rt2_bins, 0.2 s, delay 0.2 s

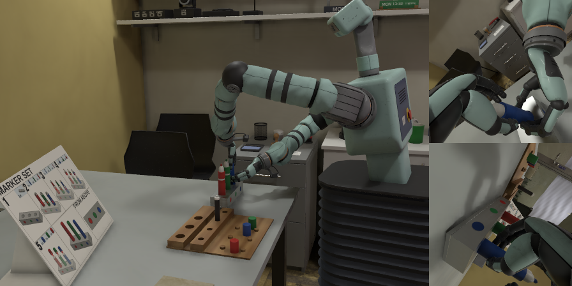R 529 50 67, 91 22 -34, -23 97 0, 20, tips 12 23 104, 20 54 105, 6 56 104. L 537 48 114, -1 0 -100, -36 93 1, 38, tips 13 -14 105, 20 -64 105, 6 -65 105. Base. Camera -231 1541 610, 48 -85 -24, -88 -48 -3

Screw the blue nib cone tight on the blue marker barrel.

0 128 128 128 128 128 128 240 128 128 128 128 128 128 128 128 128 129 128 129 128 127 183 136 128 128 128 128 128 128 128 128 128 128 128 128
